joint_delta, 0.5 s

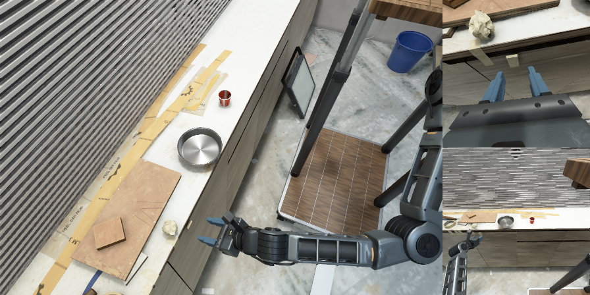R joints -9 58 79 83 98 45 31, 813 -488 867, 0 -82 -57, -100 0 1, 50. Torso joints 312. Camera 1020 -348 1691, -50 -22 -83, -40 92 0

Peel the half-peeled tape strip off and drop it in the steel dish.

R527497496466495488515496
